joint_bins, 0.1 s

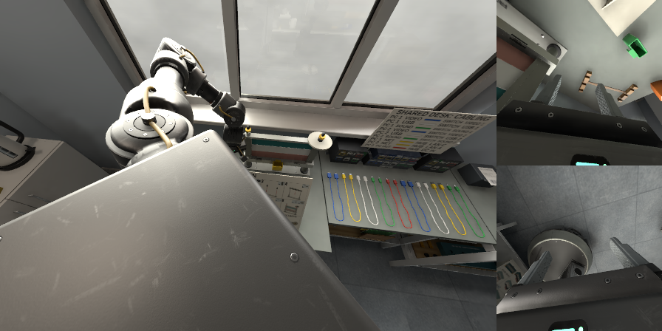R joints 14 48 -117 80 7 -31 149, 59 -401 654, 0 0 -100, -71 -71 1, 110. L joints 78 71 -124 115 -55 -35 -155, 320 517 937, 7 24 -97, -97 26 0, 65. Torso joints 927. Base. Head 55 57. Camera 90 58 1610, 32 45 -84, 82 -58 0

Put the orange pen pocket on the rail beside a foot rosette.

128 128 128 128 128 128 128 255 124 137 127 124 135 128 125 152 128 128 128 128 128 128
